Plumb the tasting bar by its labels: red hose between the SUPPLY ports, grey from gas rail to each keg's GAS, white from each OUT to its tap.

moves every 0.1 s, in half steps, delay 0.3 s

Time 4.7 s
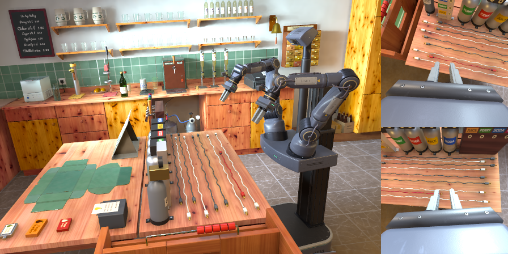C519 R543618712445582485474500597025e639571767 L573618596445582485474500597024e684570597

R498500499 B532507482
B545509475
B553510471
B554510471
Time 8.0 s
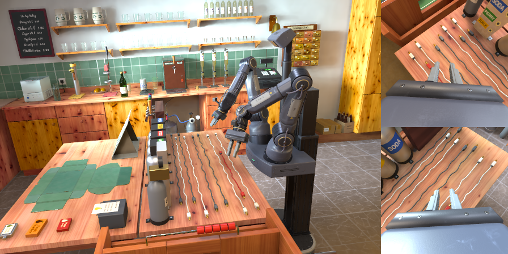C519 R527658704456582537564500576025e588564733 L542659579467582453419500558024e622565586

R524564482498538499500 L525564478499462502500
R524564482498538499500 L525564480500462500500
R524564482500538500500 L525562480500462500500
R524564482500538500500 L525562480500460500500
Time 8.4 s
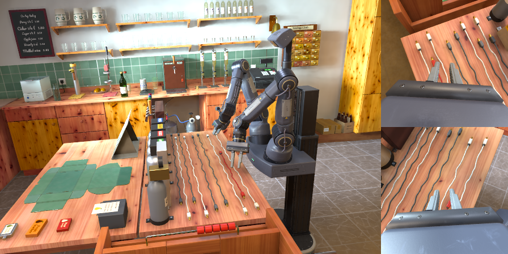C519 R531672700468582548583500556025e574566718 L547672574482582446405500533024e605565587

R522558483500534500500 L524556482500464500500
R519550485498530501500 L520548487500470500500
R515534490498522501500 L515534492499480502500
R510520495500514500500 L509522497499486502500
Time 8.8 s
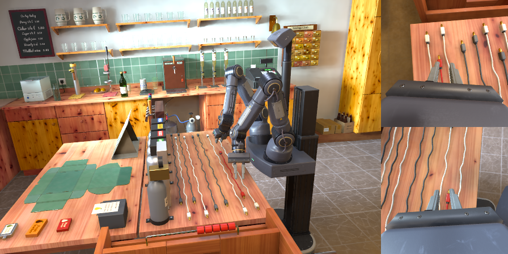C519 R536686696483582555595500531025e562572703 L552686570497582443400500505024e588569589

R505510497
hold
L502498501
hold
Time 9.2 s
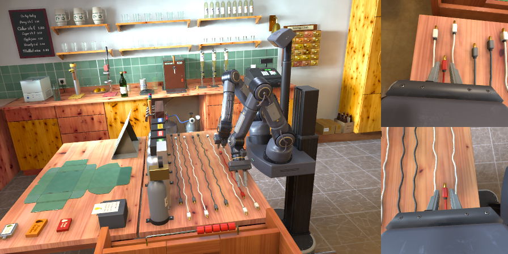C519 R539694693492582557599500514025e557578695 L555694567507582443401500488024e578574589

hold
hold
hold
R501498502 L503496503
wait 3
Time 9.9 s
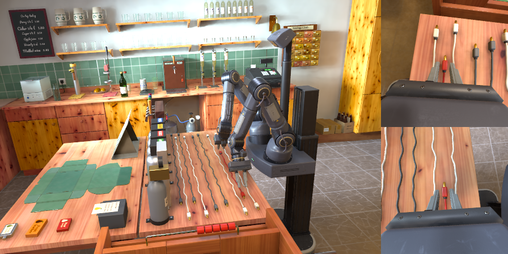C519 R539695693492582557599500513025e556578695 L555695567507582443401500487024e578574589

R503508505 L501508496
R501518511 L500518492
R500528515500502500500 L501526490
R500532515e490516478 L499530489502502501500
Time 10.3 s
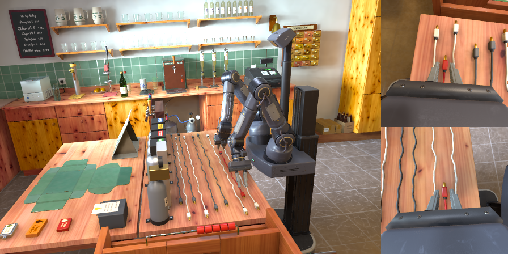C519 R539695693492582557599500514025e557578695 L555694567507582443401500487024e578574589

R499532510e496514470 L500530494
R501526504e498512470 L502526499
R501520502e499510475 L502520501
R502514501e502506480 L502512501
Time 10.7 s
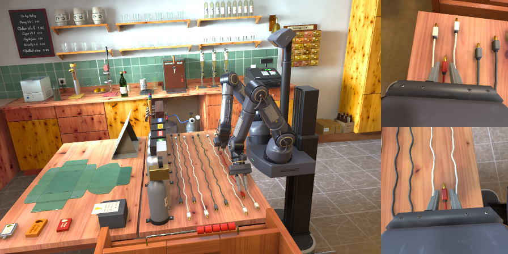C519 R539700696493582557599500512025e554581692 L555700565507582443401500488024e573577588

Re502502488 L502506501
hold
L501498502
hold
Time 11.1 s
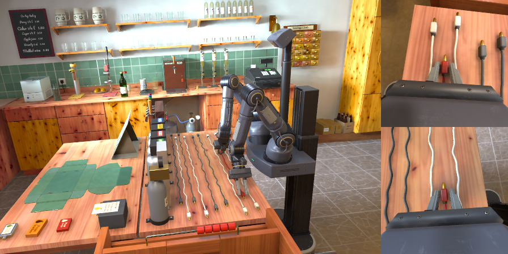C519 R538705696493582557599500513025e554583687 L555704565507582443401500488024e569580588

R501500502498500499475 L501498502500500500476
hold
hold
L502498501
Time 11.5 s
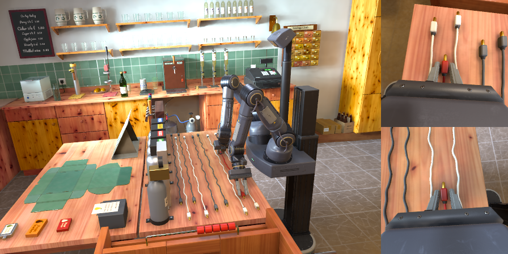C519 R538705696493582557599500513025e554583686 L555705565507582444401500488024e568581588

hold
hold
R500498500
R501492498e510496495 L501492502
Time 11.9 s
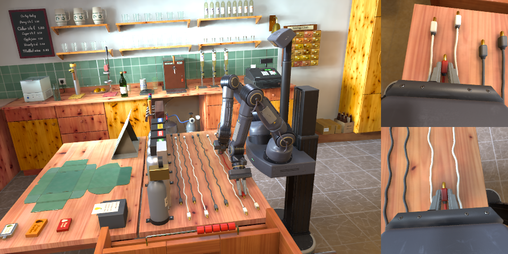C519 R538705696493582557599500513015e554583687 L555705565507582444401500488015e568581588

R502480494e521486494 L501484504
R496462486499496504500e534474500 L496468505500502500500
R488444476498492506500 L490454505500506500500
R480428463497488510500 L480438498500514500500
R472418454497482512500 L472428490500518500500
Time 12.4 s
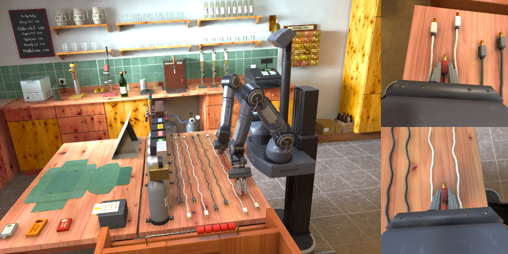C519 R538703696493582557599500513015e556582686 L555703565507582443401500488015e570580588

R465412448496478513500 L463422483500524500500
R463412443495476515500 L459422477500526500500
R459418440495476517500 L455424474500528500500
R459430436491474516500 L455430474500528500500
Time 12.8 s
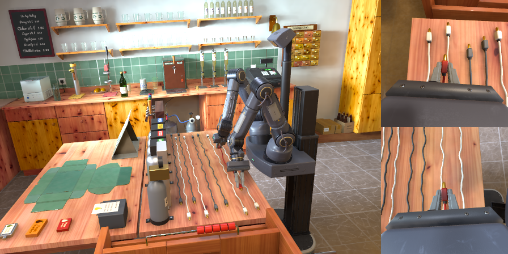C519 R534689688483582554597506521015e566573690 L551691564502582443400500497015e582572588

R458444425487472515500 L455440474500530500500
R459458419485472514500 L454454474500530500500
R459468415481472513500 L452466471498532501500
R458474408480470513500 L450472471498532501500
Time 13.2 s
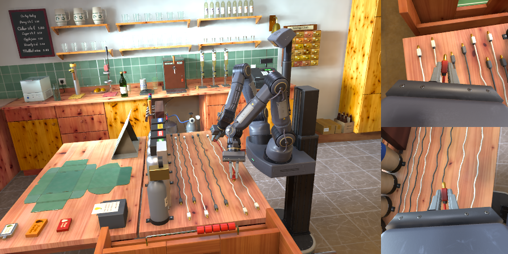C519 R525672675464582545591518538015e574568696 L541675559491583444401500517015e597567586

R458478408480468513500 L452474471500532500500
R460478409480468513500 L452476473500532500500
R460476409480468513500e485508494 L452476473500532500500
R462476409480470513500 L453476476500532500500
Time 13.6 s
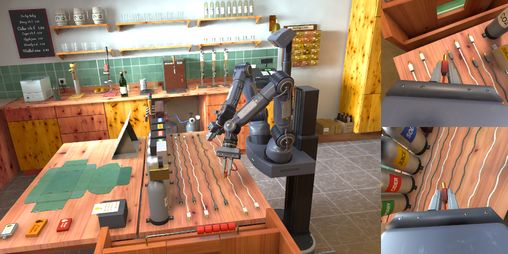C519 R516664656449582526579532553015e576568695 L531668553478582447408500539015e602567585

R461476407478468512500 L451474475499534502500
R462476409480468513500 L453476476499532502500
R463474408480468513500 L452476473500532500500
R463474406480470513500 L452476473500532500500
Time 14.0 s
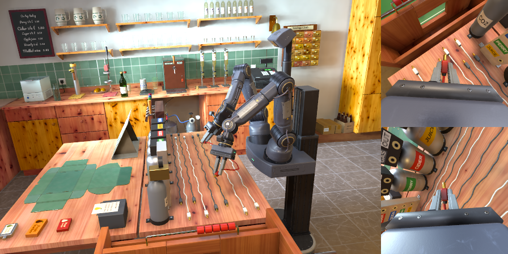C519 R507660636439579501562547563015e573569693 L520663547467583454419500559015e602567583

R463474406478470512500 L451476475500534500500
R464474410478470512500 L455476476500534500500
R464472410479468515500 L453476476500534500500
R466472411479468515500 L453474476498532501500
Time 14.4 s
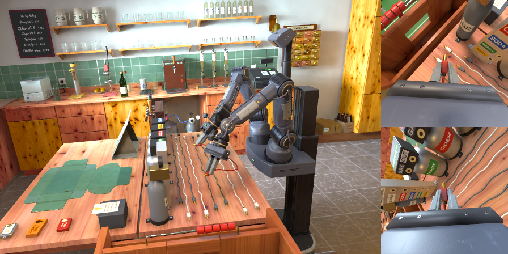C519 R499655616434572476542561567015e570572689 L509658541457583464435500576015e600569580

R465472408480468513500 L454474474498532501500
R465472413480470511500e446544484 L455476476500532500500
R462474416480470511500e433556493 L451478477500532500500
R458478429480472511500e419568505 L449482481500530500500
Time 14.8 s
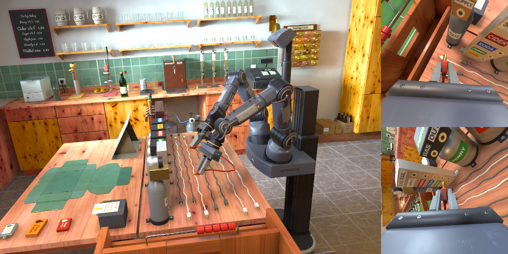C519 R491649596437560451520574564015e564577684 L499654535449583475455500589015e597573573

R453482446483476508500e409580519 L448486487499526502500
R452486465486482504500e411586526 L452490492499520502500
R461492484491488502500 L466494496498514501500
R474496496494494500500 L477496499498508499500
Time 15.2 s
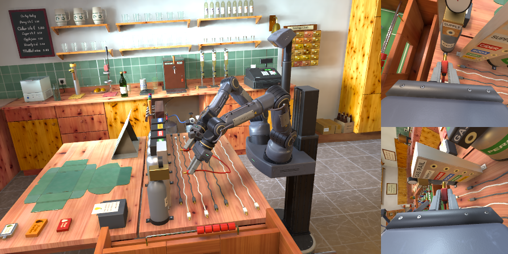C519 R483645578445547431501583556015e551588683 L488650530445583487477500597015e591581565

R489496501 L491498502500504500500
hold
hold
hold
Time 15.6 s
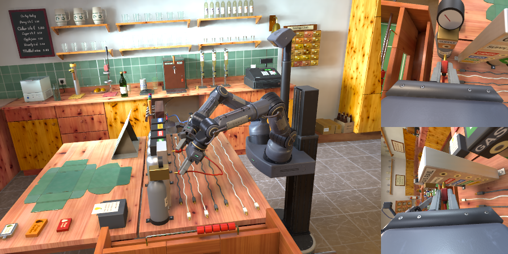C519 R474643573451541423495586550015e537602687 L480649528444583493488500599015e585587562

hold
hold
R503498505 L501496502
R505498506 L501496504
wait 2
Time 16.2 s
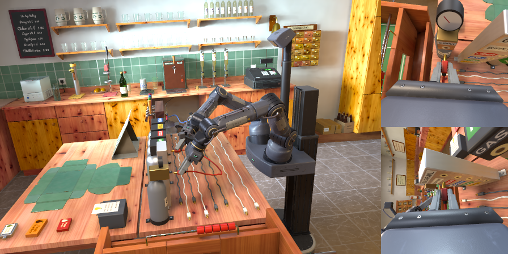C519 R474643573451541423494587550015e537603687 L480649528444582494488500599015e585587561

hold
R495500496500498500500 L496498501
R485502495500496500500 L490498499
R478502498 L484498499
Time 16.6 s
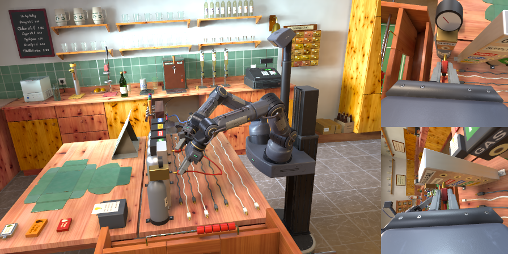C519 R474643573451541423494587550015e537602688 L480649528444582493488500599015e585587561

R479498500 L481496501498502499500
R477496499 L477498499
R473498500498502501500 L473498498499500502500
R463498506 L466498502501500504500
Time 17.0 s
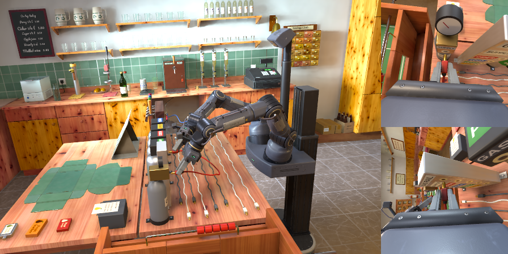C519 R470644572453541422494586550015e534608688 L477649528444583494488500599015e582589561

R450498512499504504500 L459498505500500506500
R443498516499506504500 L457498506498500508500
R438498519499510504500 L455498505497500510500
R442498518 L461498505
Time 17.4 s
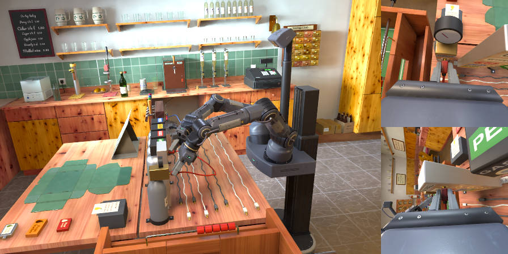C519 R466644572453541422494587549015e531614686 L472649527444583494489500599015e577592561

R442498518
hold
R447498518 L465498504
R470498510499506504500 L482498503501500504500
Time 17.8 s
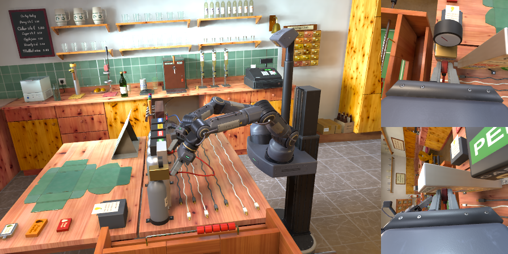C519 R465644571454541422493587550015e531618685 L471649527444582493489500599015e574595561

R495498503499502502500 L500496500500500500500
R506498502 L506496500
R510498501500502500500 L508496502501500498500
Re500502500 L505496504
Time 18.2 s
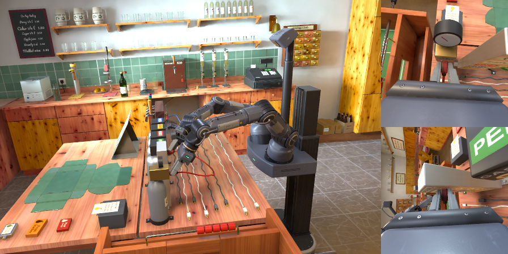C519 R465644571454541421493587550015e530618685 L471649527444583493489500599015e574595561

R507496504500500500500 L505496506
hold
hold
R505496504 L505496504500500500500 B500500500
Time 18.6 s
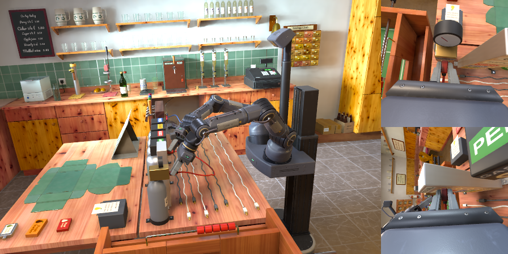C519 R465644571453541422494587549015e531615686 L471649527445583493489500599015e576593562

hold
hold
hold
R505496504500500500510 L505496504500500500510
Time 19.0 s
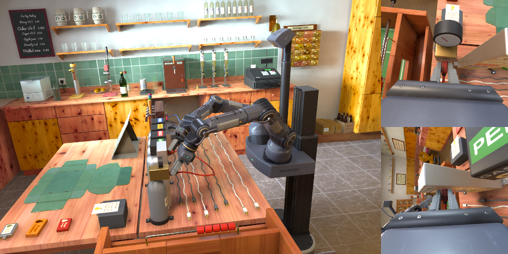C519 R465644571453541422493587549015e531616687 L471649527445583493489500599015e576593562

hold
hold
hold
hold
R509496505 L506494500
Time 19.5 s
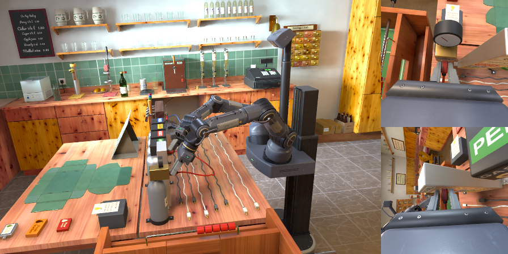C519 R465644571454541422494587549025e531616687 L471649527445583493489500599017e576592562

R517492511 L512490502
R527484529500502500500 L520478504
R534480546502504501500 L525468507500498500500
R549480560504508501500 L533464516502494501500
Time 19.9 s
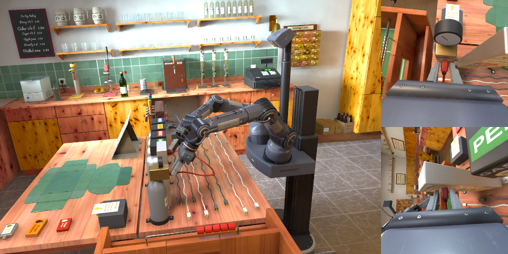C519 R466643572454541422494587549025e531615687 L472648527445583493489500599025e577592562

R561484570506514502500 L541468525502490501500
R557490575506518500500e595384503 L545476532501486502500
R546498578507520498500e581416507 L547482537501484502500
R534508581509520498500e548448527 L546486543503480503500
